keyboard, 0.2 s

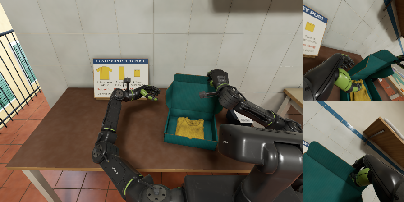R 299 430 760, 1 60 80, 1 -80 60, 0, tips 17 45 121, 23 57 125, 5 55 124, -12 53 122, -27 56 109. L 27 534 775, 94 30 -15, -16 1 -99, 61, tips 15 -9 124, 21 -85 125, 4 -85 125, -13 -86 122, -28 -88 109. Base. Camera 1572, 0 60 80, 100 1 0

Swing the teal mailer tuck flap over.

R> f1 index 0 2 1 ring 0 0 1 L> x1
